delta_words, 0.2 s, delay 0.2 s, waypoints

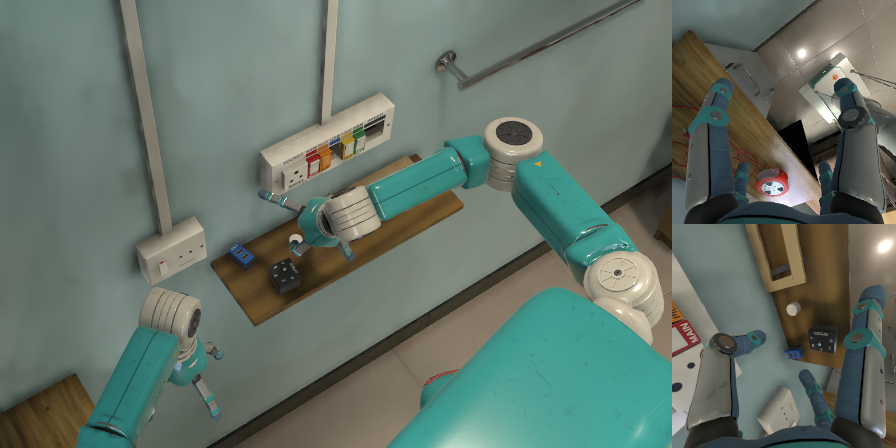R 14 1291 913, -32 83 46, -49 28 -83, 56, tips 0 -35 123, 92 0 112, 0 34 123, -96 0 109. L -172 1321 627, 0 100 0, 68 0 73, 126, tips 0 73 123, 73 0 123, 0 -73 123, -73 0 123. Base. Camera 1431, 4 81 58, 100 -5 0

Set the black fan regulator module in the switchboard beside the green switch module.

R left 35 down 65 near 23 tipnear 24 cw 24 tipright 5 open 1t500501499i504500496m500501501r500500500 L right 0 B500500500
